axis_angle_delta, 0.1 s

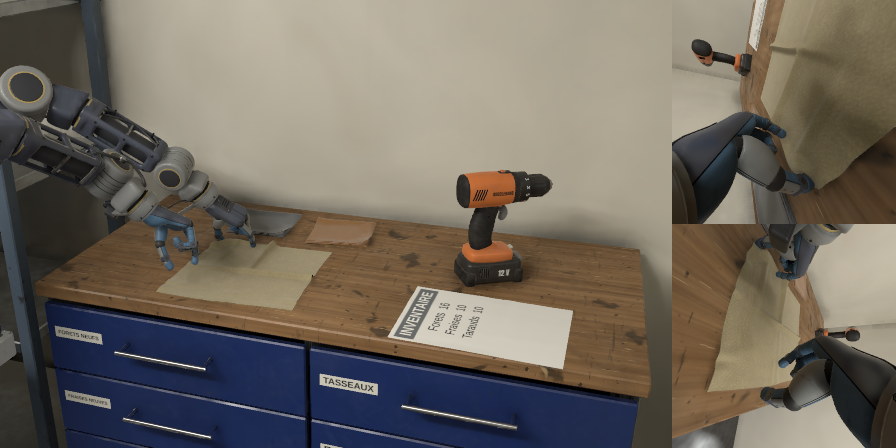R 574 392 1093, 31 -27 -91, 65 76 0, 21, tips 12 16 104, 13 63 105, 6 36 62, -8 33 56. L 582 622 1041, -1 38 -93, -100 -4 -1, 42, tips 12 -2 104, 13 -75 105, 5 -36 62, -8 -34 56. Camera 1283 -813 1726, -29 88 -38, 95 31 0

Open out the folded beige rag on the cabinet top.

right position: 1.2 -0.1 -0.2; rotation: 0.50 0.47 -0.73 8.9; gripper: 2.1; thumb: 0.0 0.0 0.0; index: 0.0 -0.1 0.0; middle: 0.0 0.0 0.0; ring: 0.0 0.0 0.0
left position: -0.5 0.1 -0.2; rotation: -0.74 -0.42 0.52 0.2; gripper: 5.1; thumb: 0.4 0.9 -0.1; index: 0.0 -0.4 0.0; middle: 0.0 0.0 0.0; ring: 0.0 0.0 0.0
